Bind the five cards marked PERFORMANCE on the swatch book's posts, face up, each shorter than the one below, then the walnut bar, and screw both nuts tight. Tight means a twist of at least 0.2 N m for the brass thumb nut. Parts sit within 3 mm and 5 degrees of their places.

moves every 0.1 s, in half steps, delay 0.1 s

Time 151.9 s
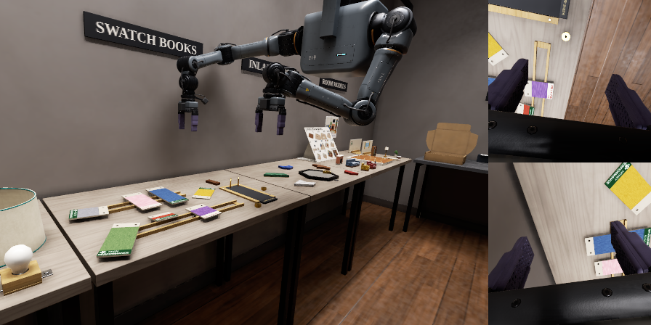C512 R434533568500600500572500431094e469434625 L525525504500600500572500430094e610501509

hold
B500500502
B499499508
B498497515
B496496523
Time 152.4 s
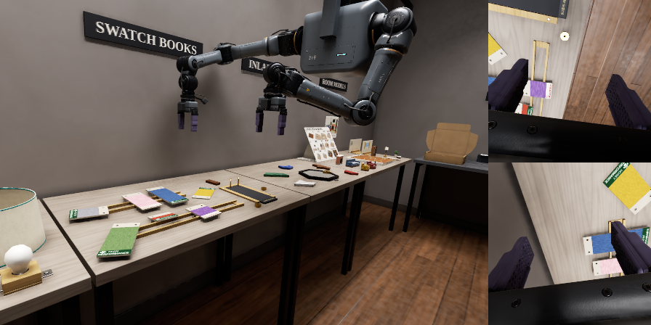C512 R434533566500600500573500432094e468434624 L526525503500600500573500432094e611501509

B495495530
B494493537
B494492544
B493491551
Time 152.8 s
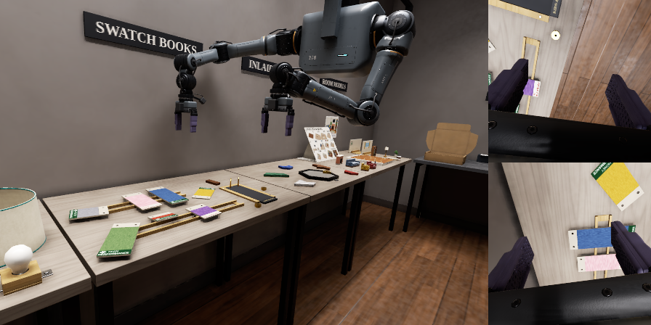C512 R434533553500600500580500439094e463434615 L532525500500600500579500439094e615501513

B492490556
B491489561
B490488566
B490487571
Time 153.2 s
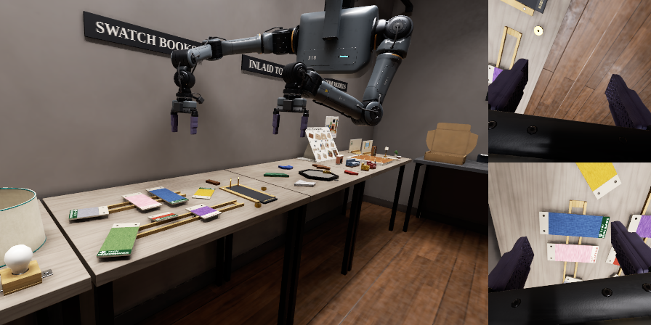C512 R439533525500600500590500457094e455434591 L546525494500600500590500457094e625501525

B490486574
B489486577
B489486579
B489485581
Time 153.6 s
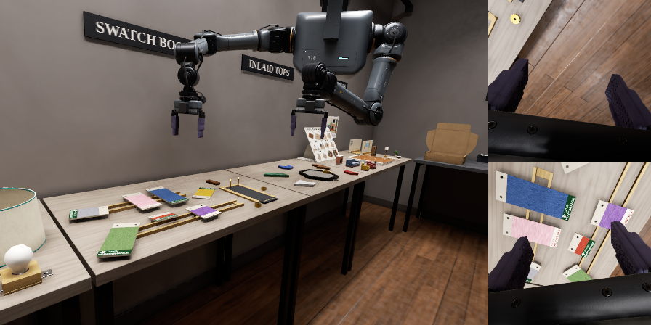C512 R452533496500600500598500479094e452434563 L564525491500600500598500479094e633501540

B488485582
B488485582
B489485581
B489486580
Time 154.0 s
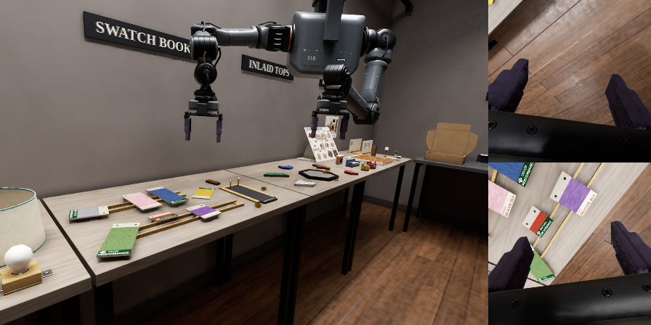C512 R473533469500600500600500505094e456434534 L582525492500600500600500505094e637501557

B489486578
B489486575
B490487572
B491488568
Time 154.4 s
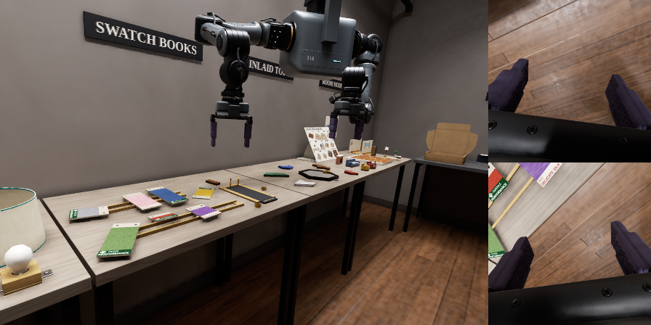C512 R494533452500600500597500525094e463434514 L597525496500600500597500525094e637501569

B491489563
B491490558
B492491552
B494491546
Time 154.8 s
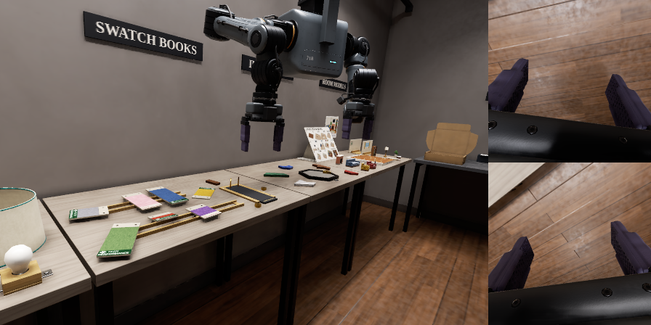C512 R519533439500600500589500545094e478434491 L610525504500600500589500545094e634501586

B495493540
B495494533
B496496525
B497497518
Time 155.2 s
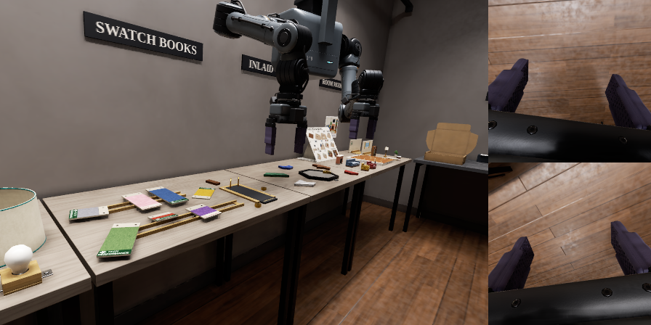C512 R533533435500600500584500554094e486434482 L616525509500600500584500554094e631501592

B498498511
hold
hold
hold
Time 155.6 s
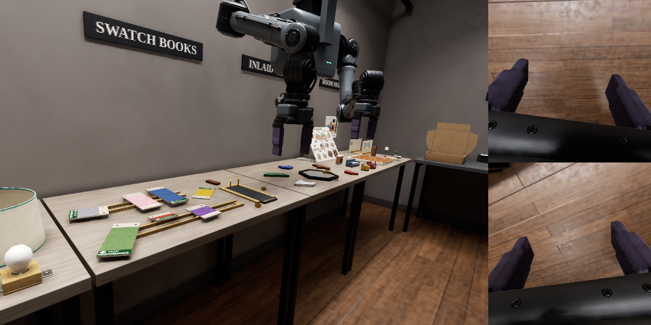C512 R535533434500600500583500555094e487434480 L617525509500600500583500555094e631501593

hold
R480506506500500500492
R456514511500498500500
R425524519500496500500
R402530526500496500500
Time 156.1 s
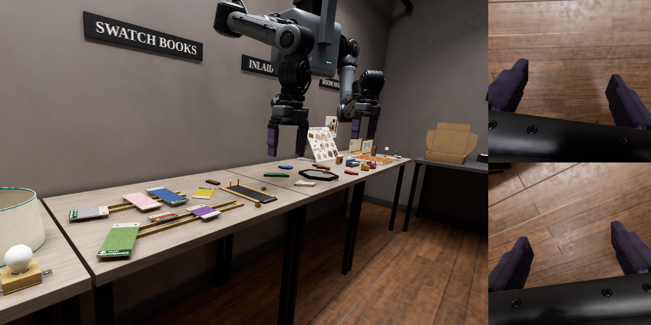C512 R529535436500600500583500556087e481434484 L617525509500600500583500555094e631501593

R387534532500496500500
R384536537500496500500
R384536542501494498500
R387538545501494498500
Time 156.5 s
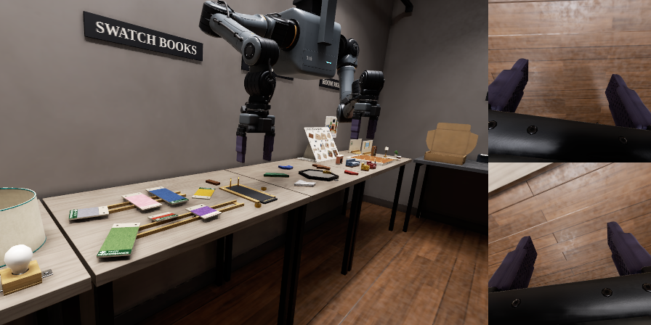C512 R504543443500600500581500559086e468431494 L617525509500600500583500555094e631501593

R387538550500496500500
R391538556498496499500
R394536559498494499500
R395538562500494500500
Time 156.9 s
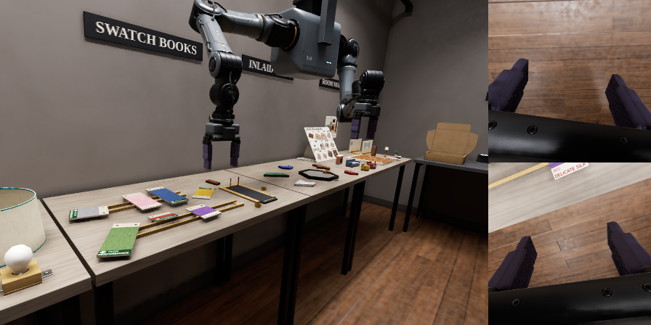C512 R479551455500600500578500562086e459426503 L617525509500600500583500555094e631501593

R398538565500496500500
R400538571500496500500
R404538575500494500500
R407538579
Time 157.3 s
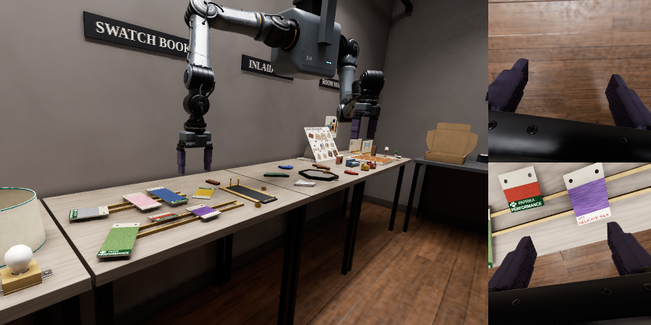C512 R457560471500600500576499565086e456424507 L617525509500600500583500555094e631501593

R410536582500496500500
R413536585500494500500
R417538590500494500500
R420538593498496499500
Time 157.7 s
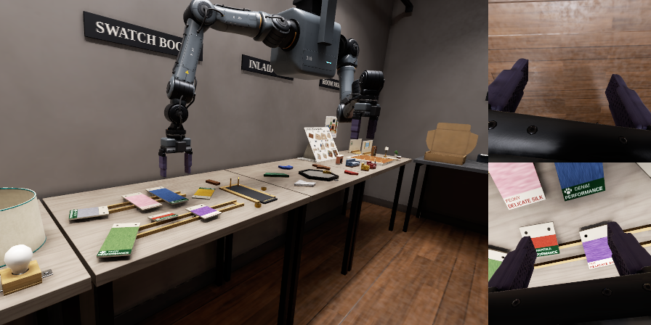C512 R440567487500600501573499568086e456426508 L617525509500600500583500555094e631501593

R424536595498496499500
R427536597499494502500e516572499
R433534595e516588507
R444532584498496499500e509586528
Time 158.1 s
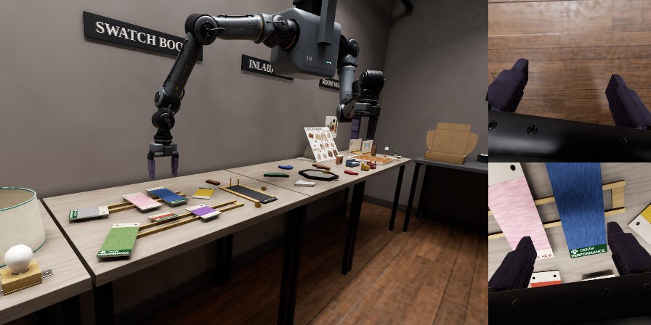C512 R421576511500600501570500571086e459443508 L617525509500600500583500555094e631501593

R457524570e500564538
R471516548500498500500e495538535
R486508520
hold
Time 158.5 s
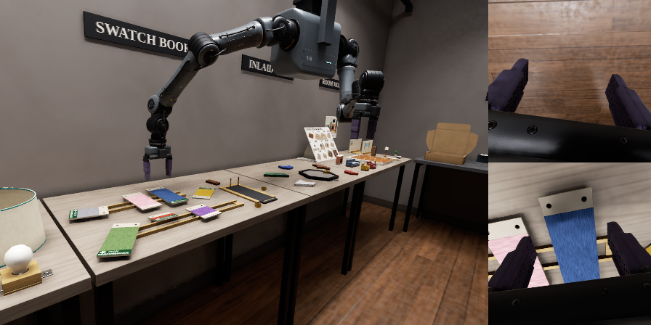C512 R412581524501600501569499572086e459453515 L617525510500600500583500555094e631501593

hold
R501524498
R498546499
R500558504e504554548
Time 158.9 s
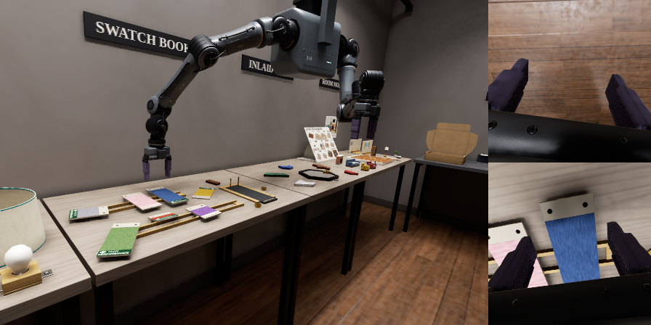C512 R412584524501600500569499572086e460459518 L617525509500600500583500555094e631501593

R497556501e505554557
R496542500
R500528500
R500514500497500501500
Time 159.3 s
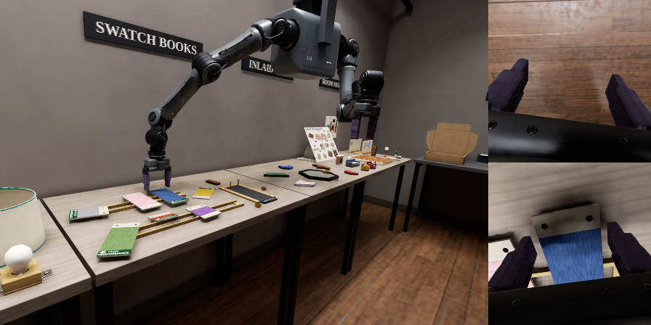C512 R412595525501600501569499572086e462469529 L617525510500600500583500555094e631501593

hold
hold
hold
R500500500500500500478
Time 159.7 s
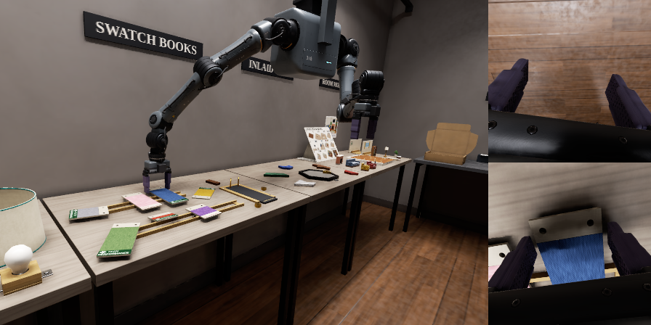C512 R412596525500600500569500572086e462469530 L617525509500600500583500555094e631501593

hold
hold
hold
hold
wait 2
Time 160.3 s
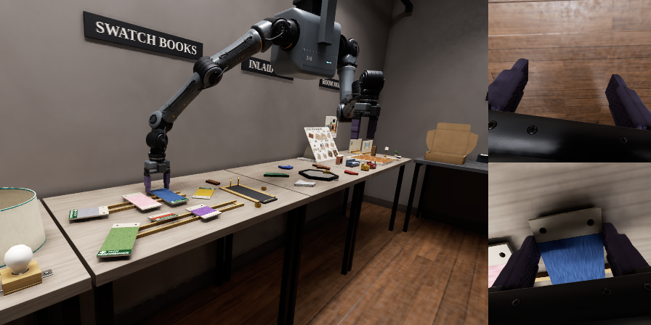C512 R412596525500600500569500572075e462469530 L617525509500600500583500555094e631501593

hold
R501490498
R501472498
R501446498
R507420503
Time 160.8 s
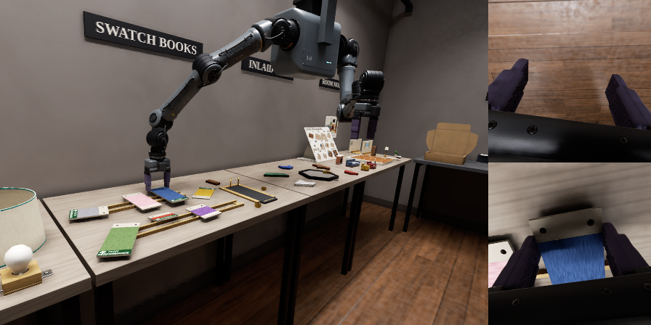C512 R412593525500600500569500572075e461466526 L617525510500600500583500555094e631501593

R532420512
R573448522
R607478531
R618494534
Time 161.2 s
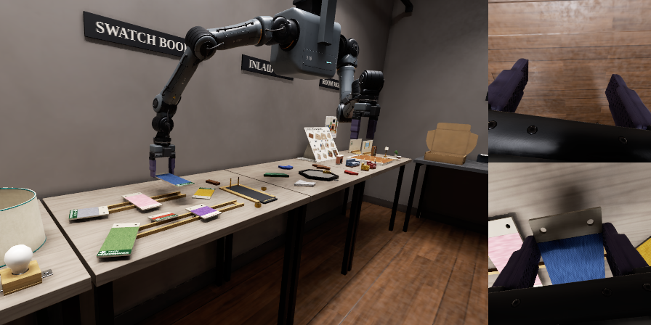C512 R420578527500600499569501572075e457445513 L617525509500600500583500555094e631501593

R618498536
R616500535
R616500535501502498500
R617500533
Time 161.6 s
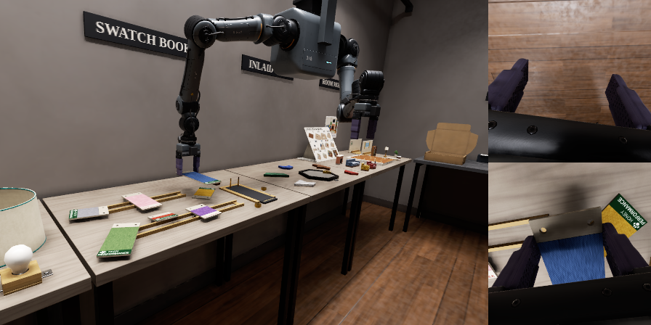C512 R446578535500600500569500572075e456437510 L617525509500600500583500555094e631501593

R617500533
R616500535
R616500535
R616500535500502500500
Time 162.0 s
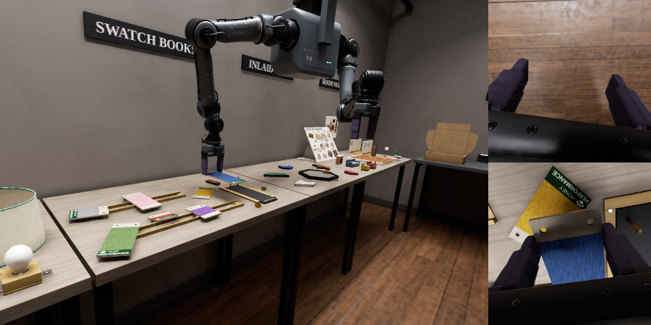C512 R472577542500600500569500572075e457440509 L617525509500600500583500555094e631501593

R610500533
R599500530e524546491
R578502522e523542493
R551506512
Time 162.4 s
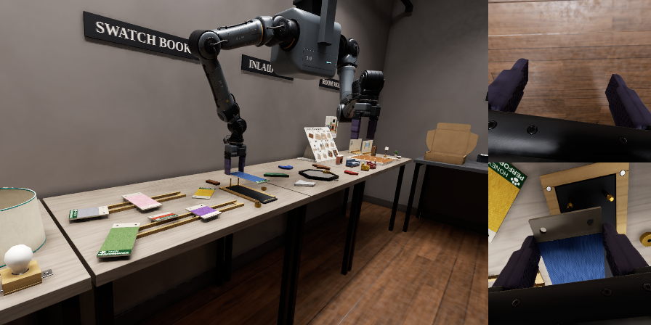C512 R498577549500600500570500571075e463452508 L617525510500600500583500555094e631501593

R524510509
R507514503
R502514501
hold
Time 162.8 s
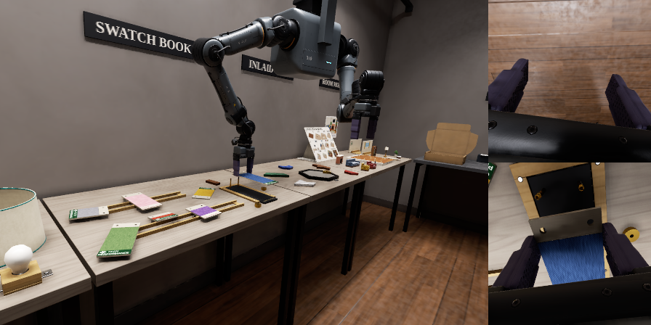C512 R503580551500600500570500571075e464455508 L617525509500600500583500555094e631501593

hold
hold
R487506509
R476512518
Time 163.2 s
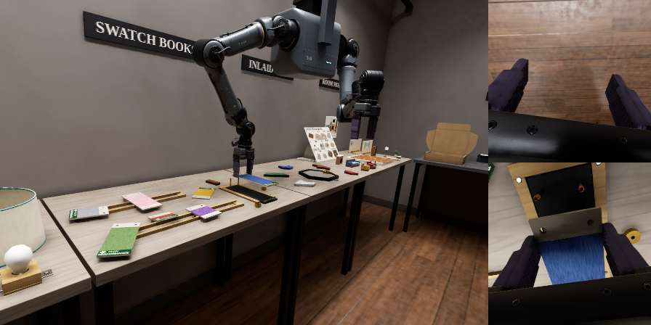C512 R503581551500600500570500571075e464456508 L617525509500600500583500555094e631501593

R472512522498498499500
R476512520
R484510510
R495506502
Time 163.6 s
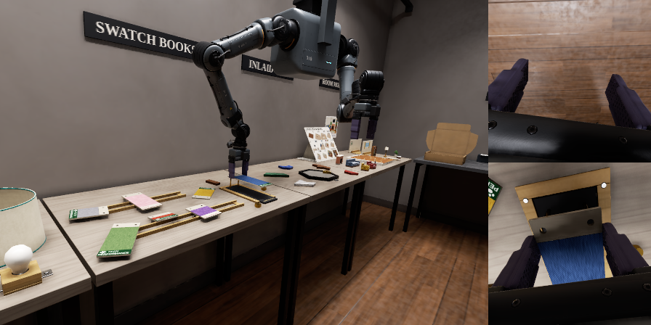C512 R497584556500600499569500572075e464458511 L617525510500600500583500555094e631501593

R500508500
R502510501
R502514501
R501522498
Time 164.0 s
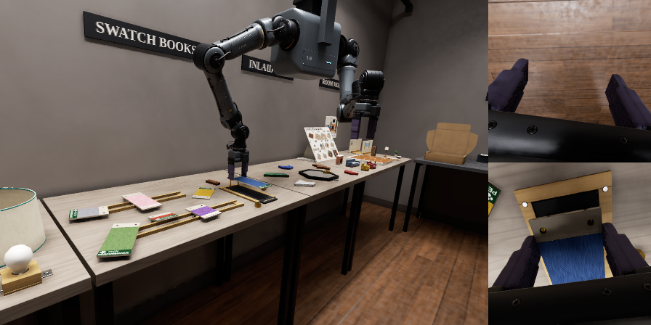C512 R497586556500600499569500572075e465460511 L617525510500600500583500555094e631501593

R499530497
R500534500
R499534502
R500530500
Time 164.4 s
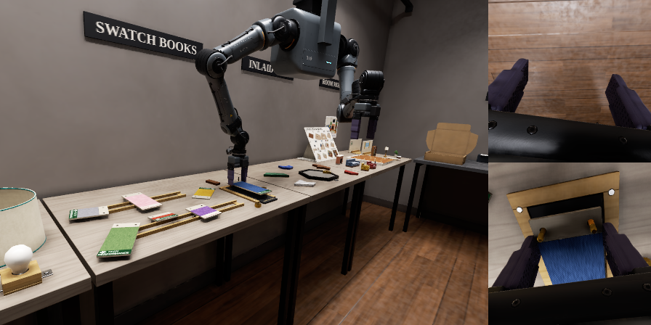C512 R497592555500600499570500572075e467464512 L617525509500600500583500555094e631501593

R500522500
R500514500
hold
R500502500
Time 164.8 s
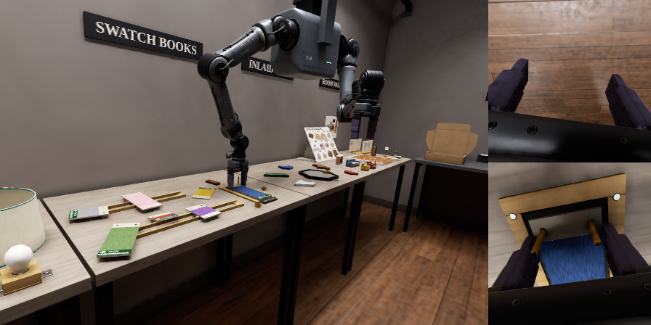C512 R497597555500600499570500572075e469468514 L617525510500600500583500555094e631501593

hold
hold
R500500500500500500511
hold
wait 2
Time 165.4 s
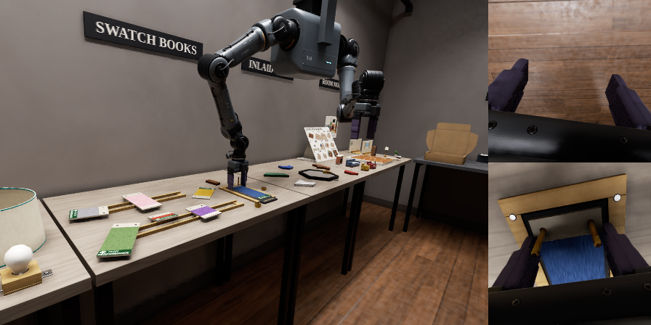C512 R497597556500600499569500572075e469468514 L617525509500600500583500555094e631501593

hold
hold
R500496500
R500480500
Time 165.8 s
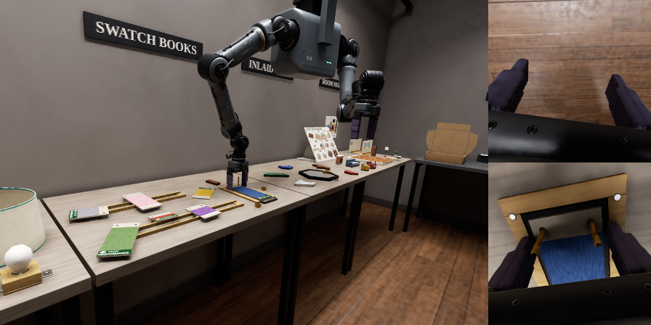C512 R497597555500600499570500572086e469468514 L617525509500600500583500555094e631501593

R498458499e489472486
R496430494502500501500
R491410485502502501500
R473416457500506500500
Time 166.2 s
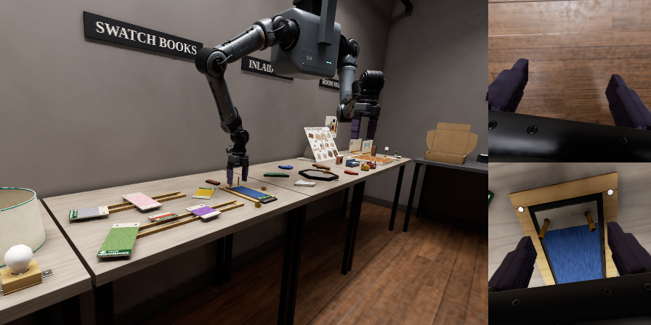C512 R497588555500600500569500572086e466461511 L617525510500600500583500555094e631501593

R456434427500510500500
R446448405500514500500
R442458401500514500500
R442462401500514500500
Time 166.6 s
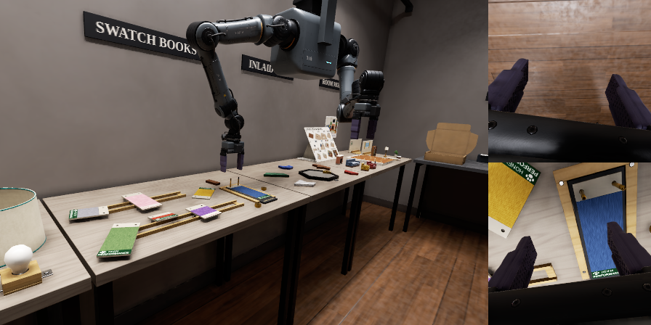C512 R487571538500600500575500566086e457434508 L617525509500600500583500555094e631501593

R440462400500514500500
R438462399500514500500
R440462400500514500500
R442462401500514500500
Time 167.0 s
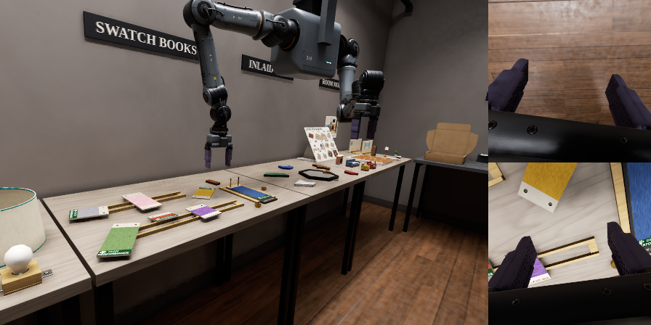C512 R475563519500600500581500558086e455421509 L617525509500600500583500555094e631501593

R443462399500514500500
R441462398500514500500e493474516
R440462400500514500500e493484515
R442462401500514500500e501488503
